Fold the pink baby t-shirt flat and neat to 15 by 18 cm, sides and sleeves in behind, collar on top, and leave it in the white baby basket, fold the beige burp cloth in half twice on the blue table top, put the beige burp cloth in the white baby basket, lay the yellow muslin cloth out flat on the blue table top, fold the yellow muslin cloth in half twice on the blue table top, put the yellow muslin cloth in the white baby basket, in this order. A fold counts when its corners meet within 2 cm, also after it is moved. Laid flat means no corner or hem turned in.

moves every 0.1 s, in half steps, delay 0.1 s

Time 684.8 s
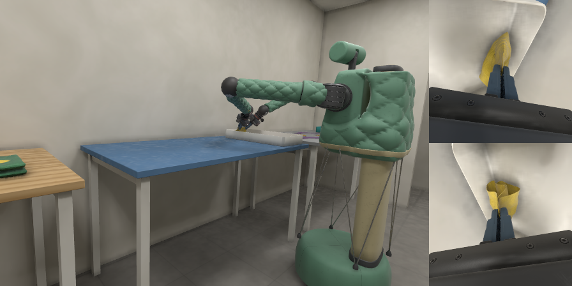C508 R569542775438574526554564445003e714446790 L554542760480573566447436555004e526468608

R516506483 L516506482
R521510479 L521510479
R520512477 L521512479
R518510478 L519512480
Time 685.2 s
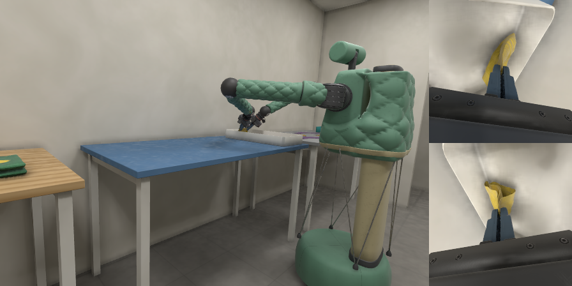C508 R573545771438574526554564445003e716448792 L559545756480573566447436555004e526471606

R517510481 L517510481e501508506
R516512483 L516510482
R515510484 L515510484
R515514484499500498500 L515516484497500499500
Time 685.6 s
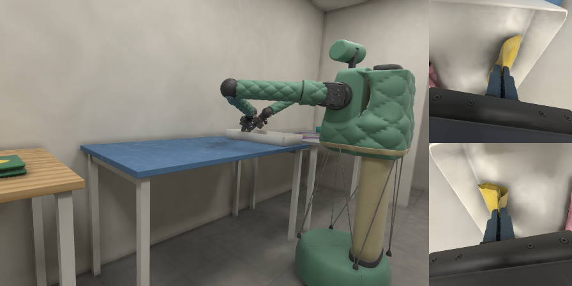C508 R576547768438574526554564445003e718450793 L561547753480573566447436555004e525472605

R513510485 L514510487496500497500
R513512485496500497500 L514512487
R512512488 L513512485499500498500
R510512489498500496500 L512512488496500497500
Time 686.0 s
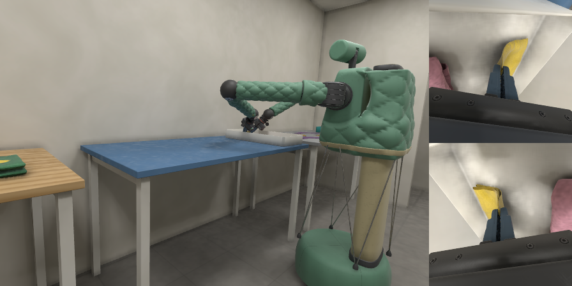C508 R579551765439576525555562444003e718452793 L565551750481574564446437556004e525474604

R510512489498500496500 L508512489496500497500
R509512491496500495500 L506514490496500495500
R507514492496500495500 L506516490496500495500
R506512493496500495500e484500494 L507512492496500495500
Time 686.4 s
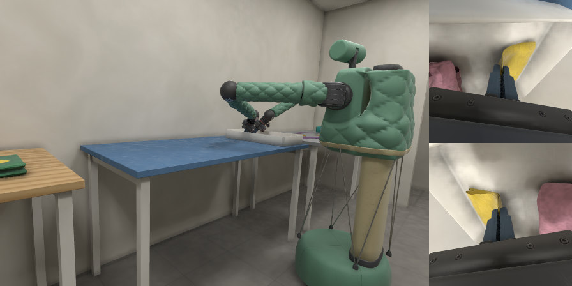C508 R581554764441578523556559443003e717453793 L566554748483576562444441558004e525475604

R506508493496500497500 L506508495e502504510
L503502496e502498510
R501496497
hold
